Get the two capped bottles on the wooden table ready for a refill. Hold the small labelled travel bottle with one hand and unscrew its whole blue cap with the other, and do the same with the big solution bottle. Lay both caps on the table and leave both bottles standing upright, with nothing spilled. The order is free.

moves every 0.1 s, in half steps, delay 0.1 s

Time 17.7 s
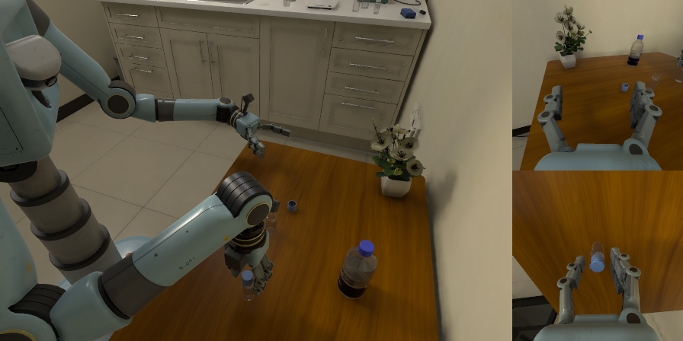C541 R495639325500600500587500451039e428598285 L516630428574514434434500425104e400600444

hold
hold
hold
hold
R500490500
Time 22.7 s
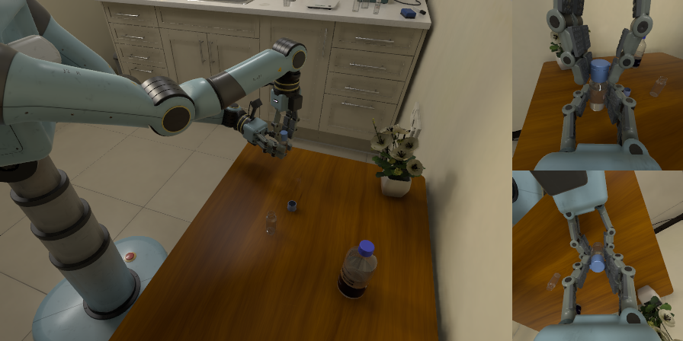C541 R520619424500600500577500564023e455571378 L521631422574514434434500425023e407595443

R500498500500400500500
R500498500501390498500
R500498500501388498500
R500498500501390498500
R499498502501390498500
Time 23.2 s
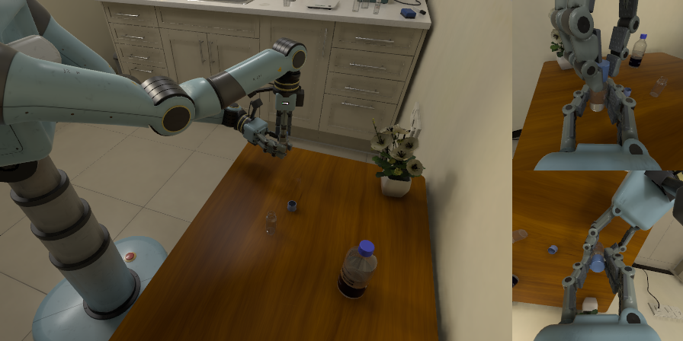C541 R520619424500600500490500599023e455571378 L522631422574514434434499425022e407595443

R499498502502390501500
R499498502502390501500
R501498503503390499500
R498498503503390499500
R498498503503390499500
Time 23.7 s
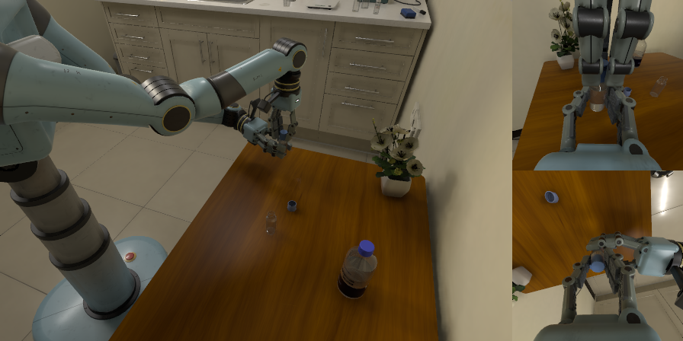C541 R520619424500600500415500553023e455571378 L521631423574515434434499425022e407595444

R498498503502390501500
R496498502502390501500
R495498504502390501500
R495498504502390501500
R495498504502388501500
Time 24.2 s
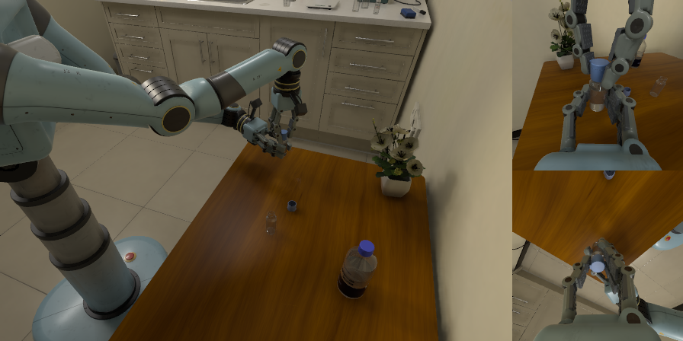C541 R520619424501600500410500457023e455571378 L521632423574514434434499425022e406595443

R496498502502388501500
R495498502501390503500
R495498502501390503500
R495498502499394502500
R495498502500410500500
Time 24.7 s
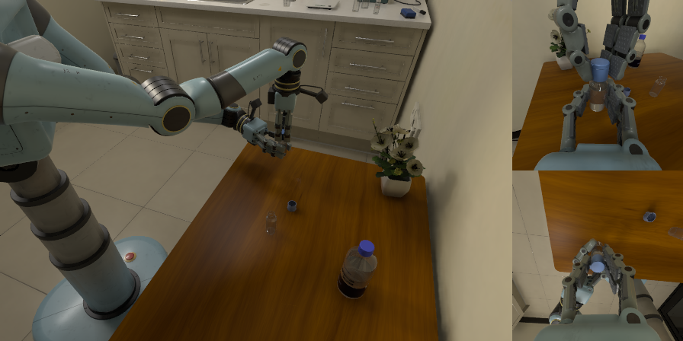C541 R521619424501600500488500401023e455570378 L521631422574514434433500425022e406595443

R495498502502432501500
R496498500499462502500
R496498500499486502500
hold
hold
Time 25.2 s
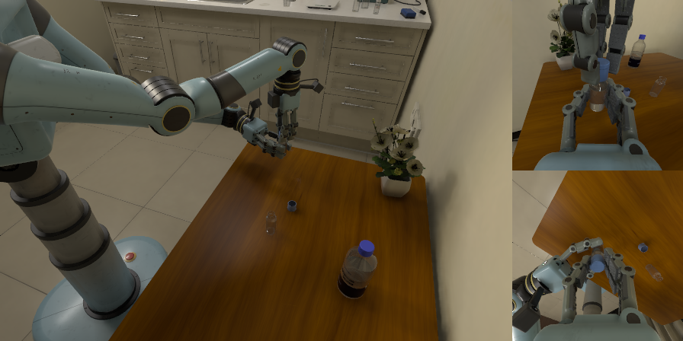C541 R520619424501600500539500408023e455571378 L521631422574514434433500425022e406595443

R496500500499502502514
R496500500499506502500
R496498500499526502500
R497498501499550502500
R499498502500576500500
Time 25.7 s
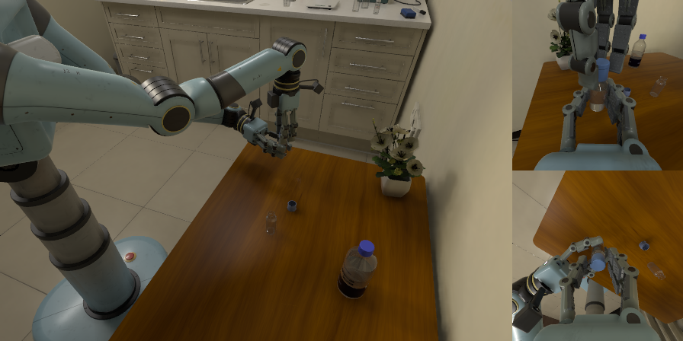C541 R520619424500600500532500405038e455571378 L521631422574514434433500425022e407595443

R500498500500596500500
R498498499500606500500
R498498499499608502500
R500500500499608502500
R500498500500608500500
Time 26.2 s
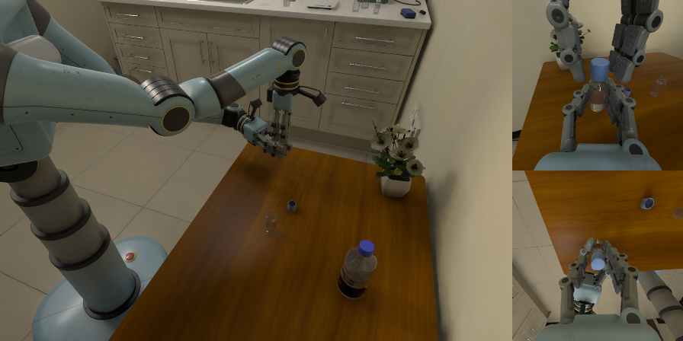C541 R520619424500600500450500414038e455571378 L521631422574514434433500425022e407595443

R500498500500608500500
R498498499500608500500
R500500500499608502500
R498500499499608502500
R500498500499606502500
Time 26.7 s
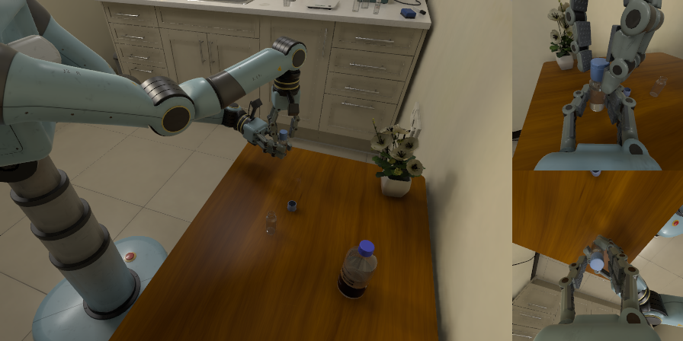C541 R520619424500600500400500495038e455570378 L521631422574514434433500425022e407595443

R498498499500606500500
R500498500500608500500
R498500499499608502500
R500498500499608502500
R498498499500608500500
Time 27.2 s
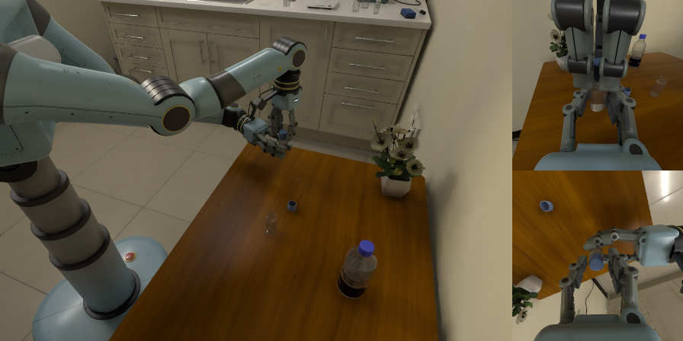C541 R520619424500600500441500580038e455570378 L521631422574514434433500425022e407595443

R498498499500608500500
R498500499499604502500
R500500500499588502500
R500500500500566500500
R500498500500536500500
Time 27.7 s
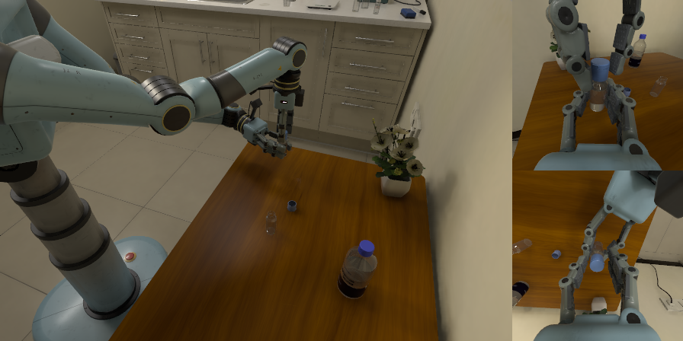C541 R520619424500600500529500596038e455570378 L521631422574514434433500425022e407595443

R498498499500512500500
R500498500500502500500
hold
hold
R498500499500500500462
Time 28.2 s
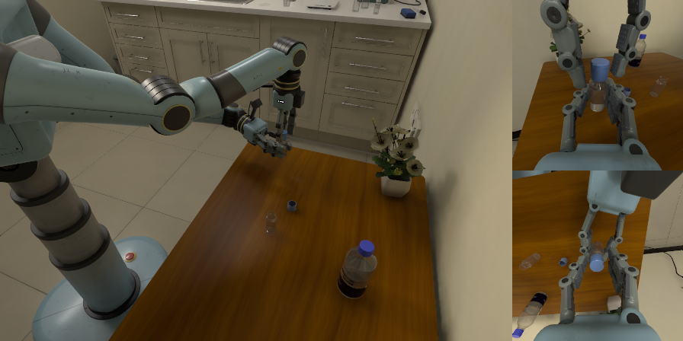C541 R520619424500600500545500589038e456570378 L521631422574514434433500425022e407595443

hold
hold
R498498499
hold
hold
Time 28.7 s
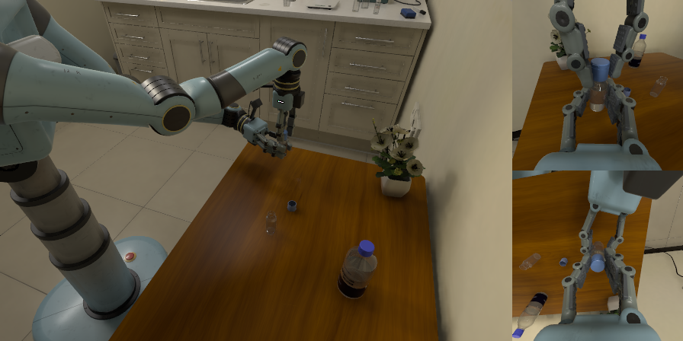C541 R520619424500600500545500589024e455571378 L521631422574514434433500425022e407595443

hold
hold
hold
hold
R500498500500496500500
R500498500500476500500
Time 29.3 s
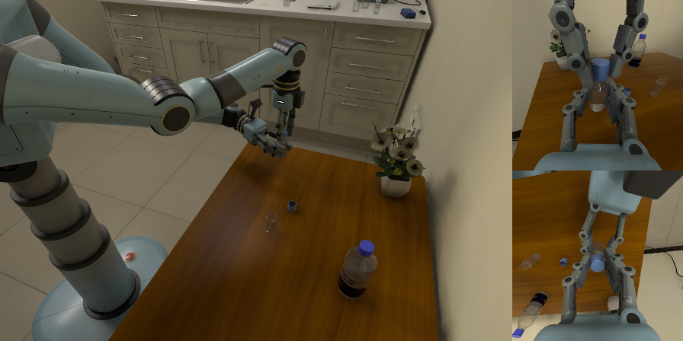C541 R520619424500600500545500589023e455571378 L521631422574514434433500425022e407595443

R500498500501450498500
R500498500501422498500
R499498502500404500500
R499498502500394500500
R498498503503392499500
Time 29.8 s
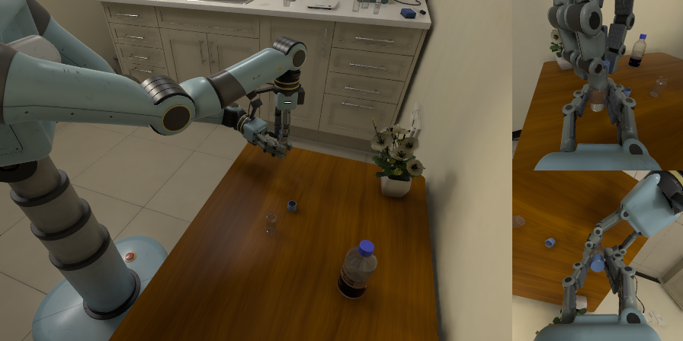C541 R520619424500600499484501599023e455570378 L521631422574514434434500425022e407595443

R498498503503392499500
R498498503503392499500
R498498503502392501500
R497498505502392501500
R495496504502390501500
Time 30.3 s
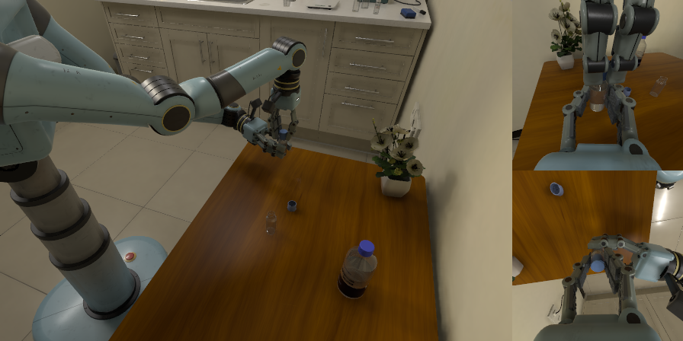C541 R520619424500600499409500541023e455570378 L521631423574514434434499425022e407595444

R495496504502390501500
R494498503502392501500
R494498503502392501500
R494498503501392503500
R494498503501390503500
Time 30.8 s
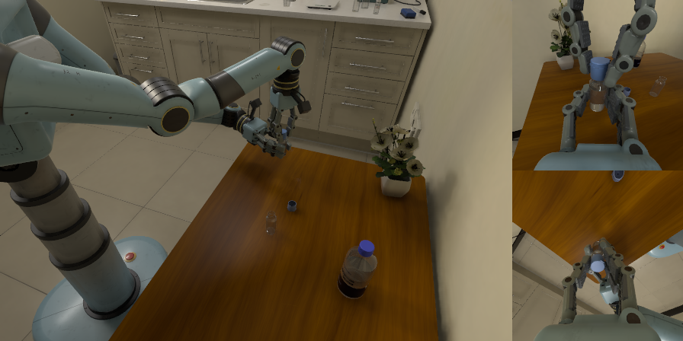C541 R520618424501600500416501446023e455571378 L521631423574514434433499425022e406595444

R492498502501390503500
R492498502501392503500
R493498501501392503500
R493498501501394503500
R494498499499412502500
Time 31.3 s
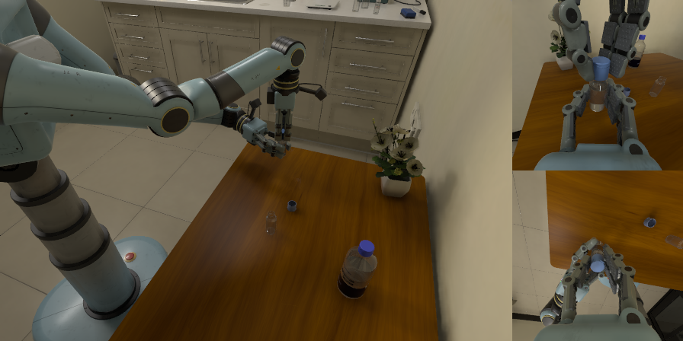C541 R520618424501600500499500400023e455571378 L521632422574514434433500425022e406595443

R493498501499434502500
R493494501499462502500 L503498499
R495490502
R496490500
hold
